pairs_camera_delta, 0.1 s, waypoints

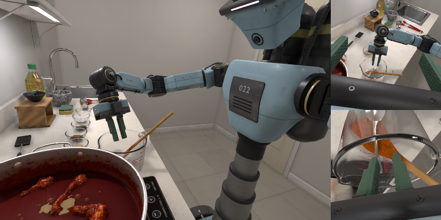R -157 91 580, 28 96 -2, 68 -18 71, 21. L 110 -227 295, -77 2 64, 63 -14 76, 110. Camera 395, 9 -94 -32

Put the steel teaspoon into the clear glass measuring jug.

R: position x=+3 y=-28 z=-9 rotation rx=-0.3 ry=+0.2 rz=-0.5 | L: position x=+0 y=+0 z=+0
